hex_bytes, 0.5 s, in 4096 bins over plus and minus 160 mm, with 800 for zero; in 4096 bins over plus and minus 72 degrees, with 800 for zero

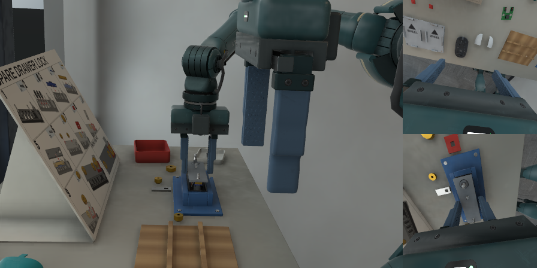R 7 298 896, 0 100 0, 100 0 7, 40. L 58 107 371, 0 100 0, -7 0 100, 110. Base. Camera 360, 1 25 97, 100 -5 0

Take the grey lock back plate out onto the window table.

800800800800800800BB6800800800800800800000800800800
